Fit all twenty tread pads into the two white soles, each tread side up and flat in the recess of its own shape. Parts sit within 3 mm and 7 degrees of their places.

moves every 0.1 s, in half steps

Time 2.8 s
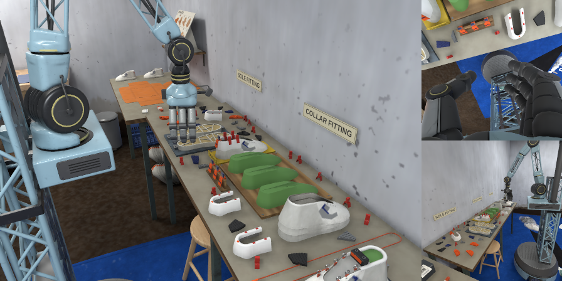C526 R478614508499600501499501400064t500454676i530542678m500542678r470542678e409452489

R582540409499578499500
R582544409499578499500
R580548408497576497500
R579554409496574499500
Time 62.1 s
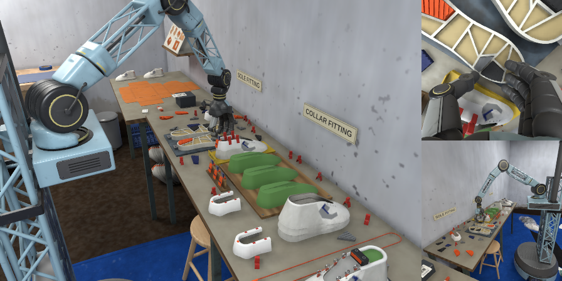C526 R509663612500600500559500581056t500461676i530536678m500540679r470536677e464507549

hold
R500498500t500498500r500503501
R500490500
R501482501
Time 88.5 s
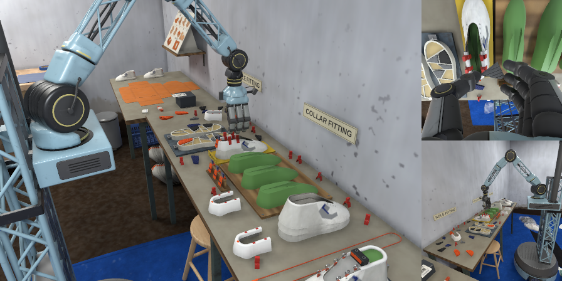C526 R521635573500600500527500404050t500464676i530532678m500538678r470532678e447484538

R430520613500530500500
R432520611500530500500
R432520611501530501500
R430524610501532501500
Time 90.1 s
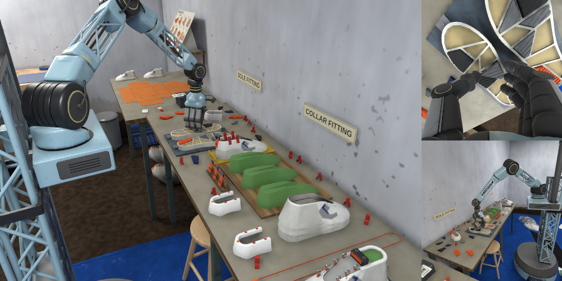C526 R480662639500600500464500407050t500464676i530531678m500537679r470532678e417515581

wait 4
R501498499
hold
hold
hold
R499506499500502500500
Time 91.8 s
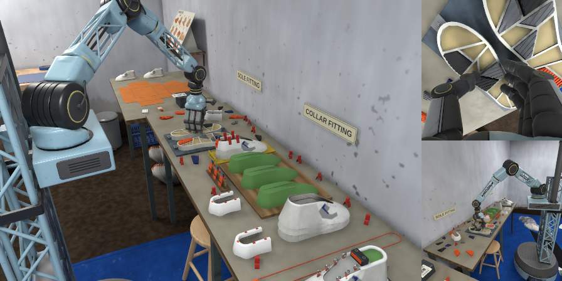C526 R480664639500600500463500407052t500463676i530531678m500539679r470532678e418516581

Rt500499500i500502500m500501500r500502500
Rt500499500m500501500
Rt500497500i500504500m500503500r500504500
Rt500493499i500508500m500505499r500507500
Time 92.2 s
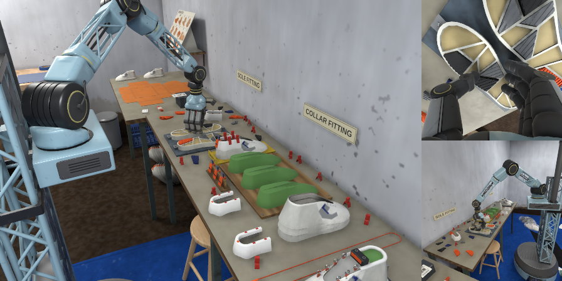C526 R480664639500600500463500407056t500461676i530534678m500541679r470535678e418516581

Rt500494499m500504499
Rt500496500i500506500m500501499r500505500
R500498500m500499500
R500490500
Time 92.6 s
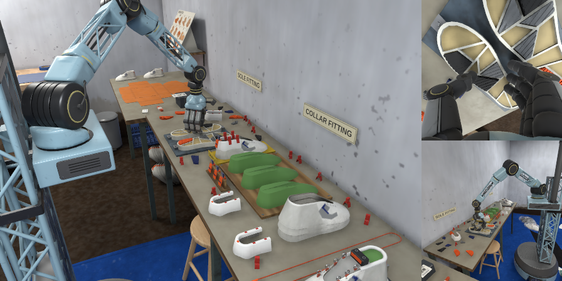C526 R480664639500600500463500407063t500456676i530541678m500543678r470541678e418516581

R500482500
R499474499m500499500
R499472499
R500482500
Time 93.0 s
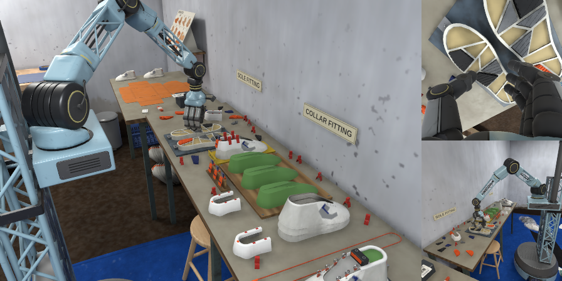C526 R480659639500600501463501407062t500456676i530541678m500542678r470541678e417513580

R500494500
R500500500
hold
R500498497t500498500i500502500m500502500r500503500
R499498480500498500500t500495500i500506500m500505500r500506500
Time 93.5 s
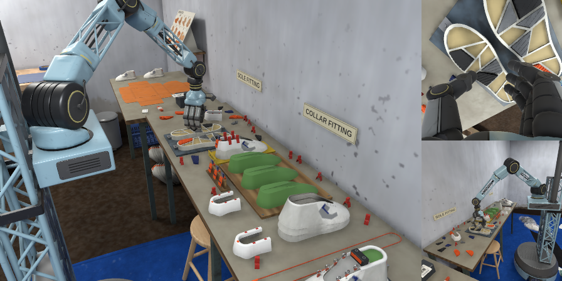C526 R480659639500600500463500407063t500456676i530542678m500542678r470542678e416513580

R500496456500496500500m500505500
R502496425500492500500t500496500m500504500
R504498402500490500500
R502500387499488501500
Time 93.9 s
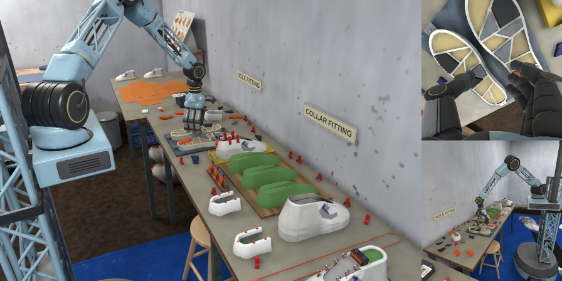C526 R481659625500600501468501405072t500451676i530547678m500547678r470547677e418505574

R500500380499488501500e531446449
R501500375497488500500e533448446
R503500374499488499500e536452446
R501502375499488501500e538458448
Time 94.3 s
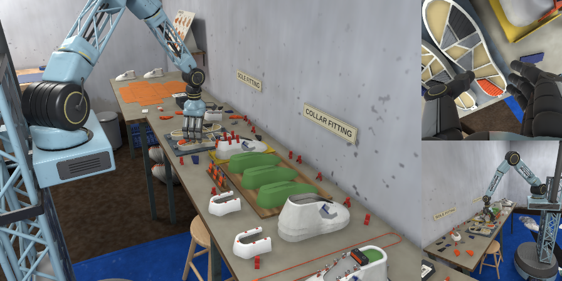C526 R481659600501600500476501403072t500451676i530547678m500547678r470547677e425494563

R500506380499488501500e542466446
R502516387499488501500e546478453
R501526402499490501500e550490461
R499534439499494501500e543506483
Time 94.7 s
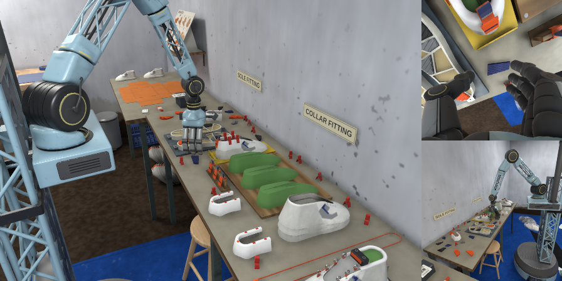C526 R481661578500600501484501401073t500451676i530547678m500547678r470547677e435489553

R502534474e530516500
R501524496e516516509
R500514500499500499500e506510508
Re500502503
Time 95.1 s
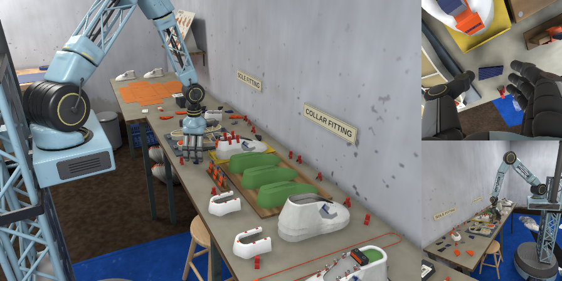C526 R481667573500600500486500401073t500451676i530547678m500547678r470547677e440492553

hold
hold
hold
R499512501
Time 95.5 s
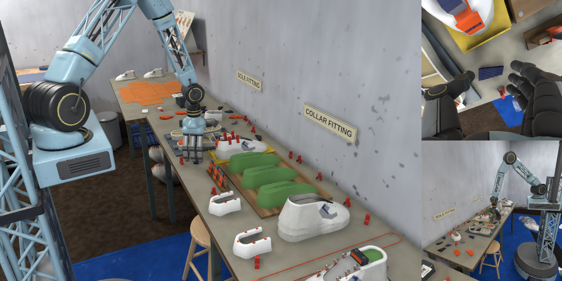C526 R481667573500600500486500401073t500451676i530547678m500547678r470547677e440492553

R499524504500498500500
R499526504
R499520501
R500512500
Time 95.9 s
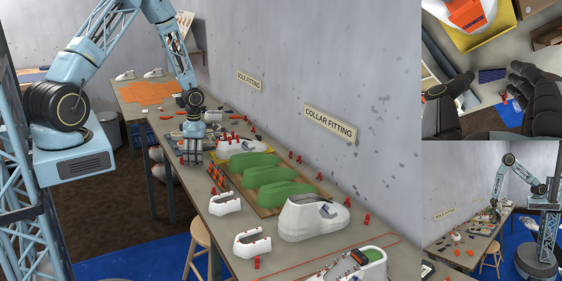C526 R481672574500600500487500401073t500451676i530547678m500547678r470547677e442495555

R501510499
hold
hold
Rt500504500i500497500m500497500r500497500
Rt500507500i500493500m500493500r500493500
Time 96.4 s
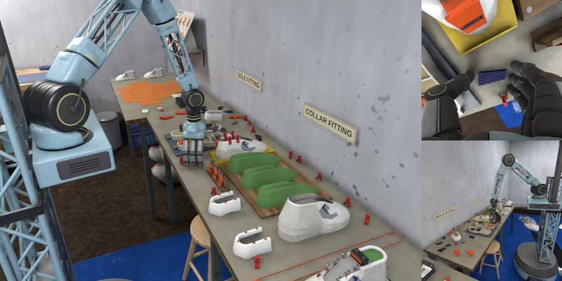C526 R481673574500600500487500401072t500451676i530547678m500547678r470546678e443496555

Rt500511500i500490500m500490500r500490500
Rt500503500i500499500m500499500r500499500
Rt500506499i500498500m500497500r500498500
Rt500507499i500498500m500497500r500498500
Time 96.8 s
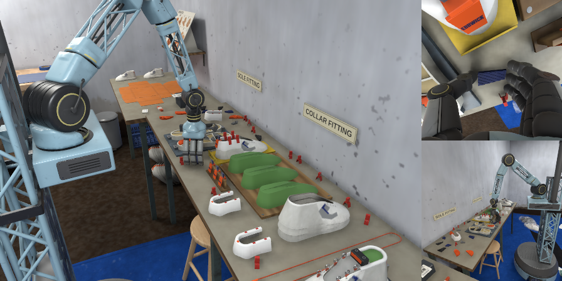C526 R481673574500600500487500401061t500457676i530541678m500541678r470541678e443496555

hold
Ri500497500m500496500r500497500
Ri500497500m500495500r500497500
Rt500505500m500494500
Ri500498500
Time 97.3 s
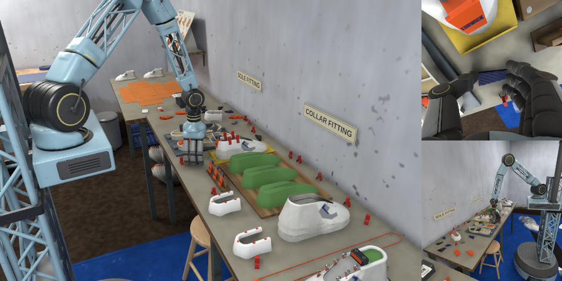C526 R481673574500600500487500401058t500460676i530537678m500541678r470536678e443496555

R500490500t500506499r500499500
R499470501
R495448520500496500500i500498500m500492499r500498500
R490432551500488500500
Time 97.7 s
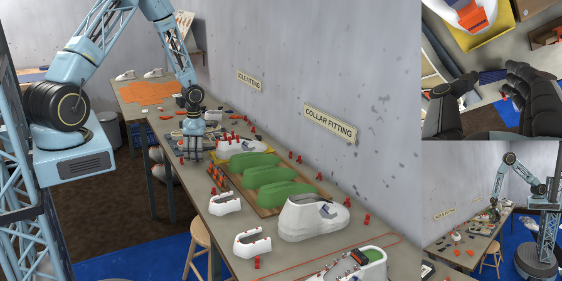C526 R481667575500600500488500401057t500461676i530536678m500541679r470535678e439492554

R485438587500482500500
R481456611500476500500
R479476622500472500500
R479490628500472500500
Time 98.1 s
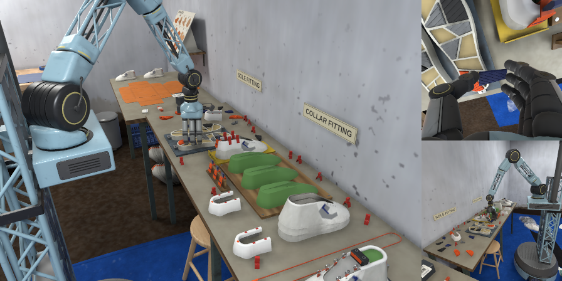C526 R477657596500600500504500400057t500461676i530534678m500541679r470534678e426491559

R478496630500472500500
R478502630500472500500
R479506625501472501500t500504500m500493499
R479510617503474500500
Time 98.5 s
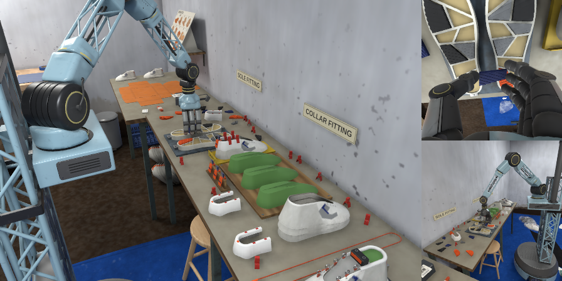C526 R472657623500600499524499403057t500461676i530534678m500541679r470534678e421500569

R482514595503480500500m500492499
R488518566503486500500m500493499
R496518534503492500500t500504499i500501500m500494499r500501500
R500512511t500503499
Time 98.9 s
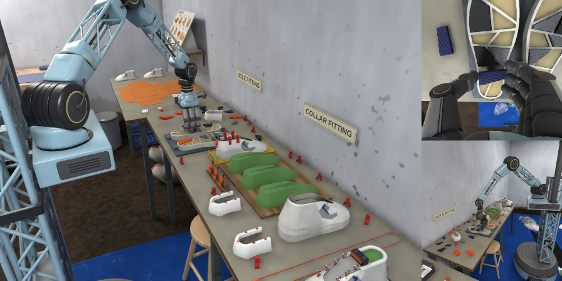C526 R470661638500600499535499406057t500460676i530534678m500541679r470534678e420508576

hold
hold
Rt500505499m500493499
Rt500506499i500499500m500492499r500499500
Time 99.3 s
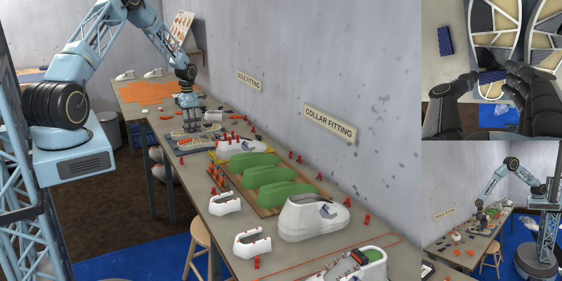C526 R470661638500600500535500406057t500460676i530535678m500541679r470535678e420508576

hold
R499504499
R499508499
R499510499m500493499
R500508500t500505499
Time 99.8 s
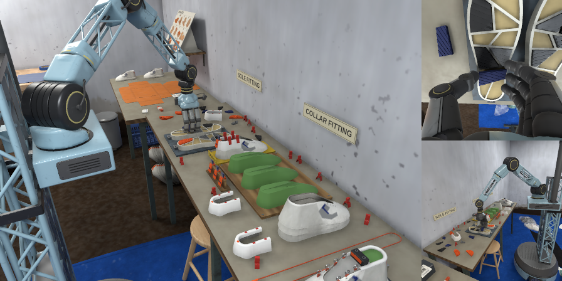C526 R470663638500600500535500406057t500461676i530534678m500541679r470534678e420509576

R500506500
R500504500t500504499m500494499
Rt500502500m500497500
Rt500500501m500499500
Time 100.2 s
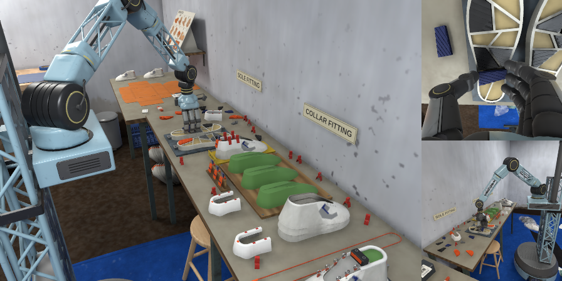C526 R470663638500600500535500406058t500460676i530534677m500541679r470534678e420509576

Rt500499500i500501500m500501500r500501500
Ri500502500
Rt500499499m500501500r500502500
Rt500499500i500503501m500501500r500502500
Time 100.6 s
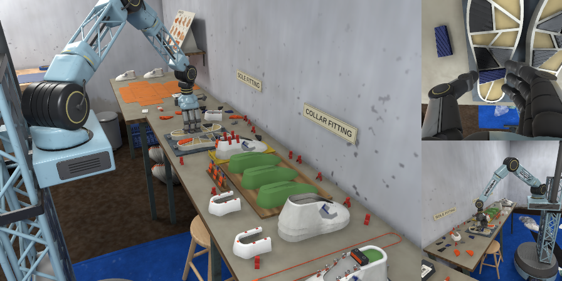C526 R470664638500600500535500406060t500459676i530534677m500542679r470535678e420509577

Rt500495500i500507501m500505500r500506500
Rt500494500i500513501m500506499r500509500
Ri500515501m500504499
Ri500514501m500500499
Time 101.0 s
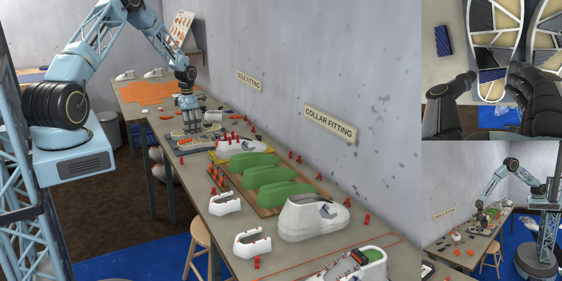C526 R469664638500600500535500406069t500454676i530545678m500547678r470543678e420510577

R501500499i500503500m500498500
Ri500498500
R500494500i500496500
R500486500
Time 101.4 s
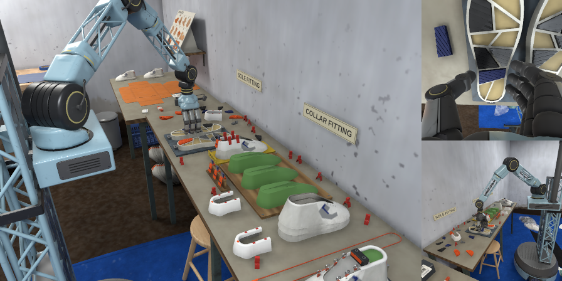C526 R470663638500600500535500406069t500453676i530547678m500545678r470544678e421509576

R500478500i500498500
R499472499
R500476500
hold
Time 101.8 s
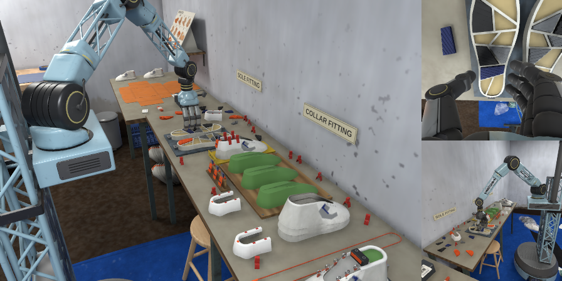C526 R470658638500600500535500406069t500453676i530546678m500545678r470544678e419506575

hold
hold
Rr500501500
R503498497t500502500i500498500m500498500r500499500
R521496495500492500500t500501500i500499500m500499500r500500501
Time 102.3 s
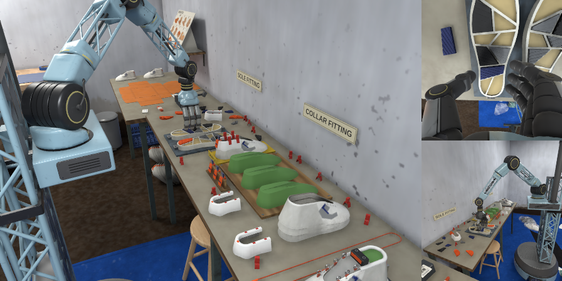C526 R470658638500600500535500406068t500454676i530545678m500545678r470544678e419506575

R546494491500480500500t500504500i500498500m500498500r500498501
R580496487500466500500t500501500r500499500
R604496485500456500500t500501500i500499500m500499500
R620498480500450500500t500504500i500497500m500497500r500498500
